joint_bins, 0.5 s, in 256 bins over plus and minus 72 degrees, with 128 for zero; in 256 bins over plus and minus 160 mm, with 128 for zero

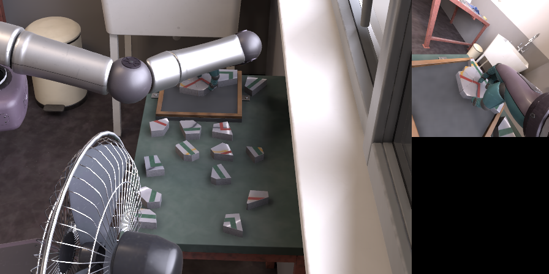R joints 23 101 90 49 -48 80 -91, 624 166 44, -7 22 -97, -32 92 23, 27, tips 15 17 124, 15 76 125, 7 43 74, -10 40 66, -22 39 60. Torso joints 694. Base. Camera 235 -1382 1052, 20 77 -60, 97 -24 1

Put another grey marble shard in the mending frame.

129 125 129 129 129 129 131 129 128 116 128 128 140 128 128 128 128 128 128 128 128 128 128 128 128 128 128
